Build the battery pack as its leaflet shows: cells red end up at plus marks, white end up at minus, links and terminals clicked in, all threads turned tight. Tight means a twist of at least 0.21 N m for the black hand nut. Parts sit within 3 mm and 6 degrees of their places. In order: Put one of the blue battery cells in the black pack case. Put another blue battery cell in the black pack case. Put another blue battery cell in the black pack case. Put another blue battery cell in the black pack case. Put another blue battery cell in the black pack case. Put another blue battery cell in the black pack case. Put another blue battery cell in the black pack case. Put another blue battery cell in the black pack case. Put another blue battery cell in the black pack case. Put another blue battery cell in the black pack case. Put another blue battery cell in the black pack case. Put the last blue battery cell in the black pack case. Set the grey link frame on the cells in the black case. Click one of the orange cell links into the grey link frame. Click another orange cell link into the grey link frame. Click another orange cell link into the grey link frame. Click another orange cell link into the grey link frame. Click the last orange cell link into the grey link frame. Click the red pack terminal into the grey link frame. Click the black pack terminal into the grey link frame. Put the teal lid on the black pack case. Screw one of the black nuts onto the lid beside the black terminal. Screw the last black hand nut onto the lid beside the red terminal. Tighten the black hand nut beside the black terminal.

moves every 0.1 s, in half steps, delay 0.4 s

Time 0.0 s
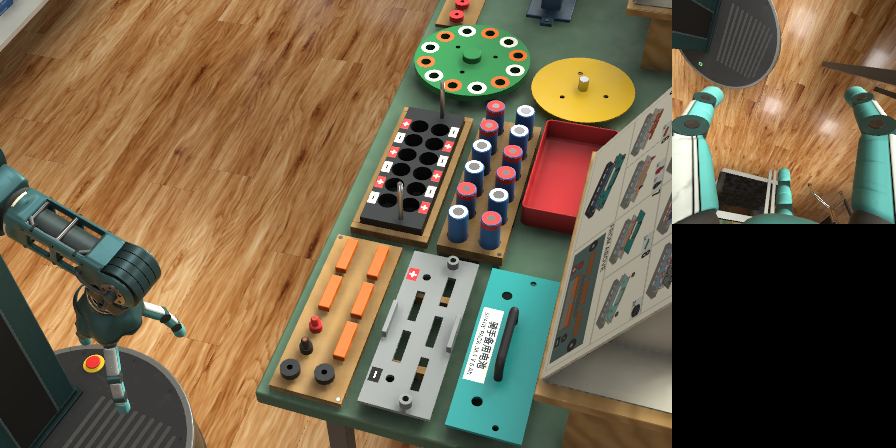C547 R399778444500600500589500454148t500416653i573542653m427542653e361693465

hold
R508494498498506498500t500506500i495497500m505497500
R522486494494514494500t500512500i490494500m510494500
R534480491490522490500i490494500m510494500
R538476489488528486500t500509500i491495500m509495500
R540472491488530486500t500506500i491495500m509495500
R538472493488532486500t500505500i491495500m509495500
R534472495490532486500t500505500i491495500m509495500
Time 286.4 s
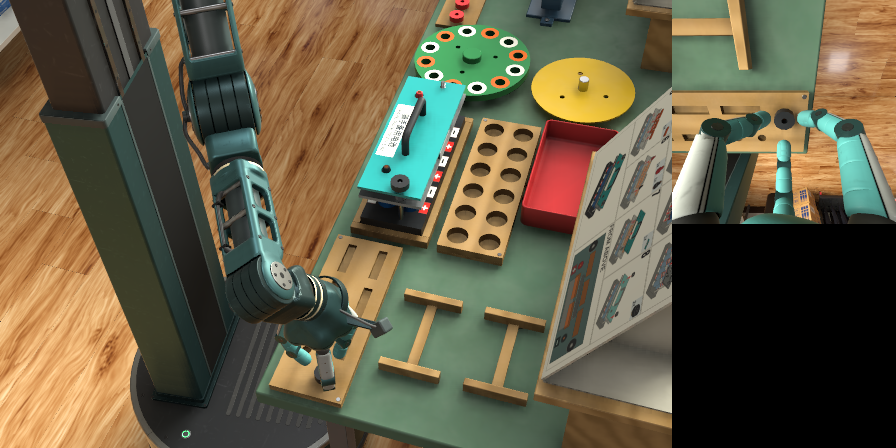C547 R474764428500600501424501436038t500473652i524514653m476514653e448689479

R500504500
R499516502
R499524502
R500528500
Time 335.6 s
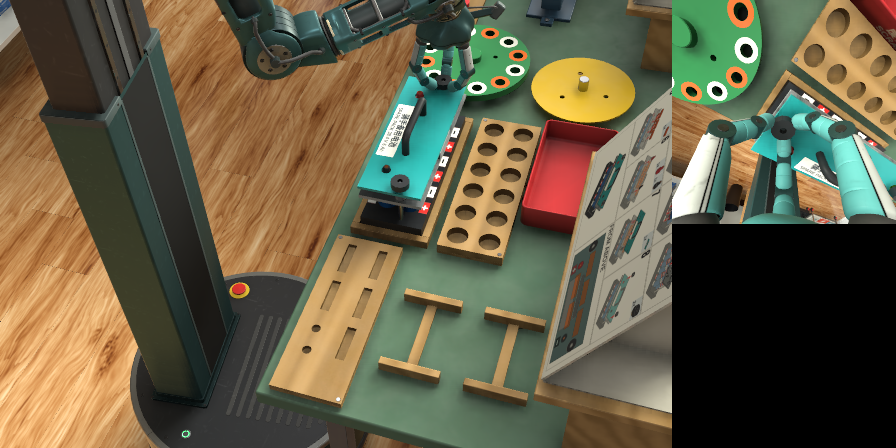C547 R527747560499600500463499407024t500479652i517510652m483510652e459701530

R500500500500424500500t500497500i502501500m499501500
R501502498500394500500t500497500i502501500m498501500
R501500498500388500500t500497500i503501500m498501500
R500498500500388500500t500499500m498501500
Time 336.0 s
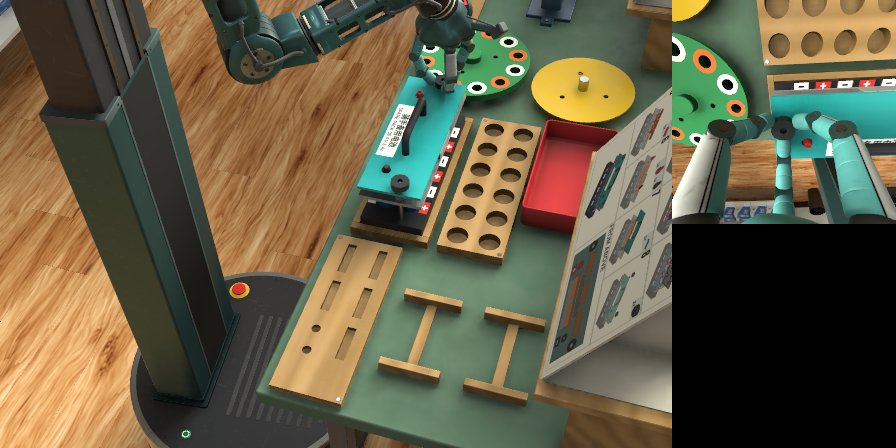C547 R527747560500600500421500438026t500478652i518510652m482511653e452702530

R501498502501392502500t500503500i499499501m503498500
R501500502501410502500t500505500i497498501m504497500
R500500500501434502500
R498500499499464502500t500504500i496498500m500500499
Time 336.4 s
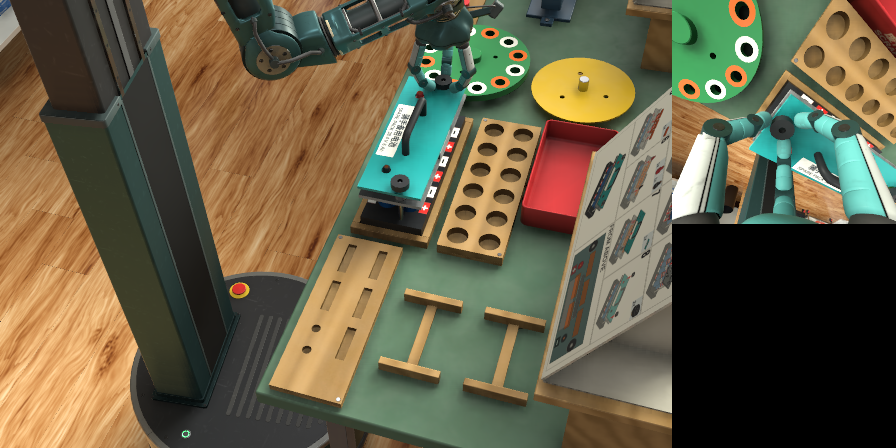C547 R527747560501600499486499401032t500474652i520512652m480512653e459701530

R500498500499488502500t500503499i495497498m505497498
Rt500510496i487493493m513492493
Rt500512494i485491491m517490491
Rm515491492
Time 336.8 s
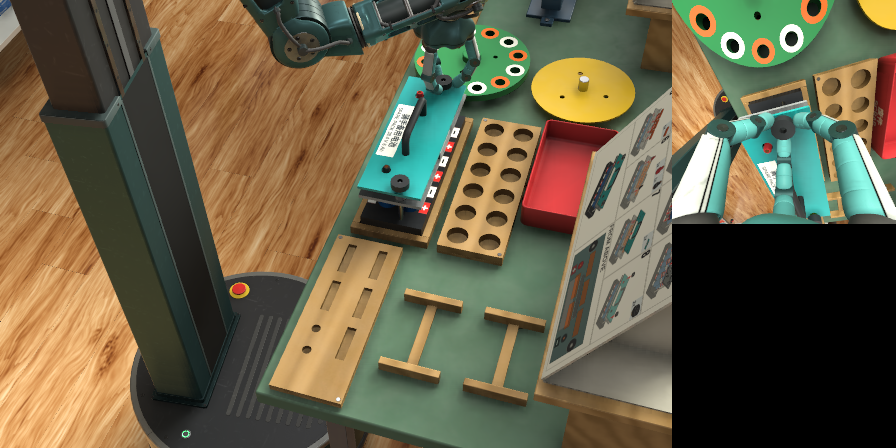C547 R527747560500600500544500410027t500478653i519511653m482510653e470697532

hold
R500498500501524498500t500514493i483490490m517490490
R500498500501568498500t500515493i482489489m519489489
R500498500500600500500i481489489
R500498500500610500500t500516492m520488488
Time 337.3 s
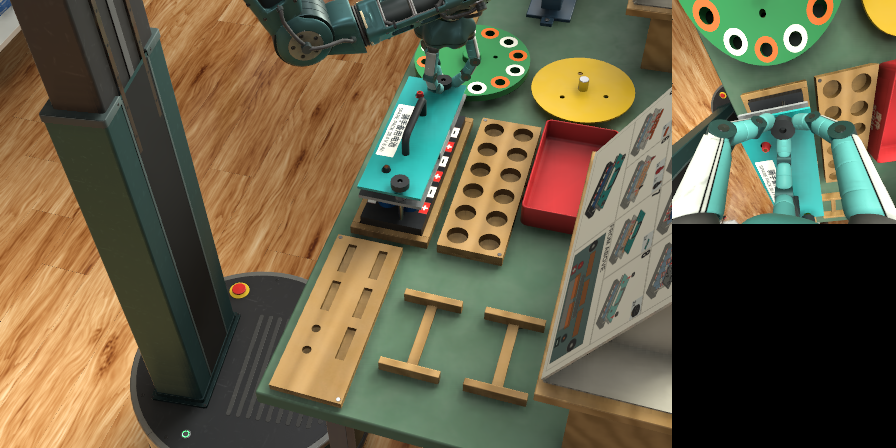C547 R527747560499600500546500411023t500479652i517510652m484510652e471697532

R500498500499612498500
R500498500499612498500t500517491i480488488m521487487
R502498501501598498500t500509496i490494495m511493495
R502498501501578498500t500500501i500500501m501500500
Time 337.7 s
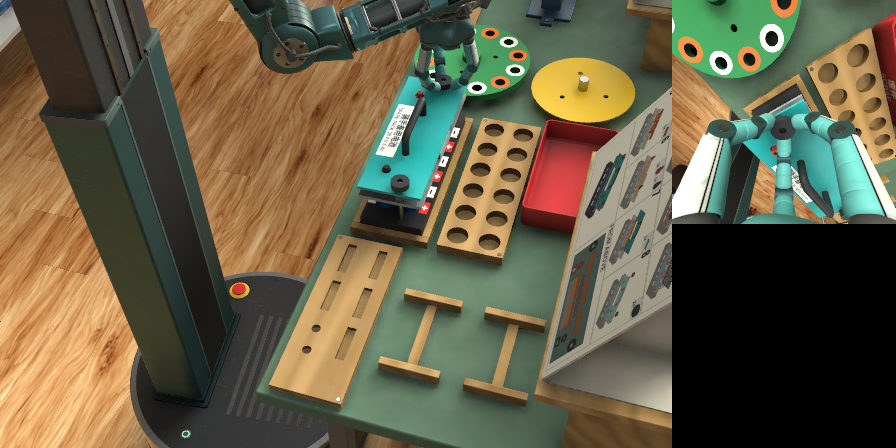C547 R527747560499600500504500400023t500479652i516509652m484509652e464699531

R502498501501526498500t500499500i501500500m499500500
R502500501501454498500t500498500i501501500m499501500
R502502501500406500500t500498499i502501499m499500499
R502500501499390502500t500497499i502501499m498501499
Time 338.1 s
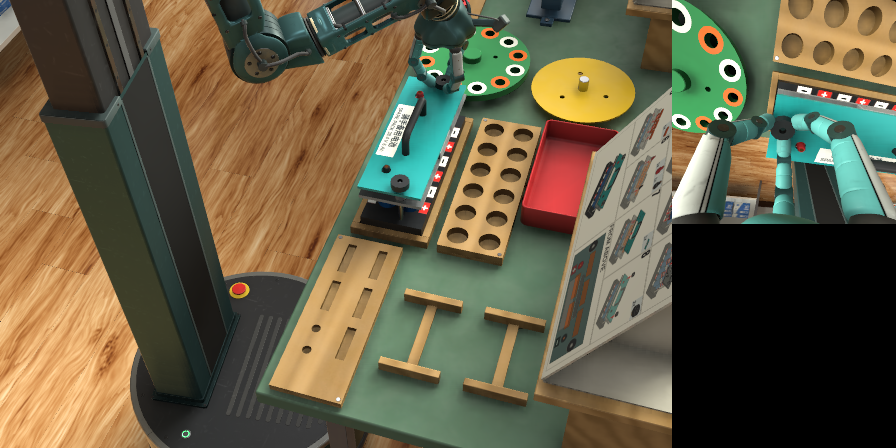C547 R527748560499600500431499427023t500479652i516509652m483510652e453702530

R500500500499388502500m498501499
R500500500502386501500t500499500i502501500
R498500499501398502500t500503501i498499501m499501500
R498500501501420502500t500503501
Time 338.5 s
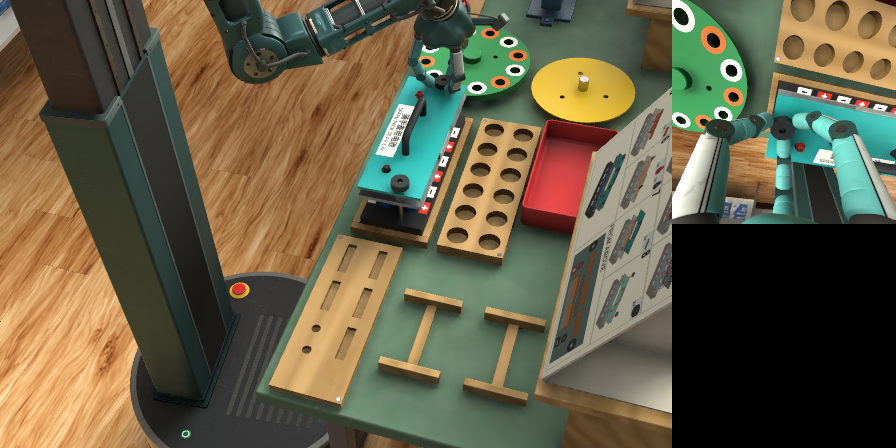C547 R527747560500600500447500415028t500477652i518511652m481511653e455702530

R498500501499474502500t500503501m499501501
R498500499499548502500t500501499i498499499m501499500
R498500499499596502500t500508496i491495495m510494496
R499500498500610500500t500515493i482489489m520489490
